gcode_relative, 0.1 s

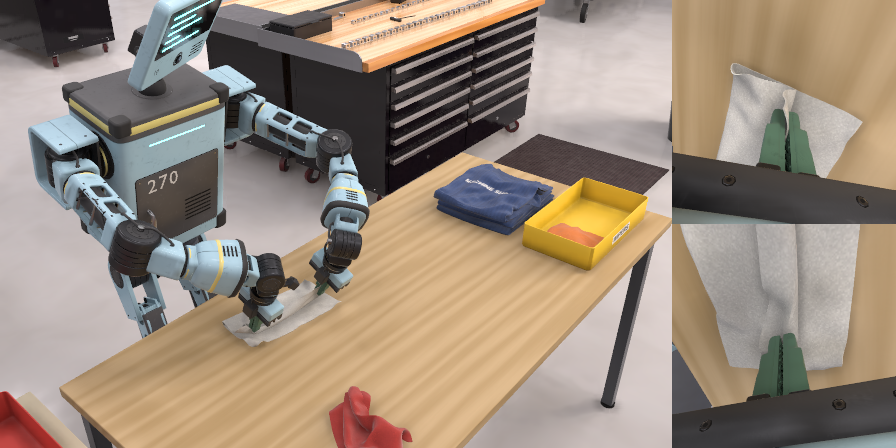R 416 -53 30, -35 0 -94, 94 1 -35, 2. L 435 166 31, -46 0 -89, 89 1 -46, 2. Base. Camera 1522 -909 1138, -59 62 -51, 73 68 -2

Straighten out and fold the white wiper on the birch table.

T1 G91 G1 X0.0 Y0.0 Z0.0 A0.0 B0.0 C0.0 S23.8
T2 G91 G1 X0.0 Y0.0 Z0.0 A0.0 B0.0 C0.0 S23.9
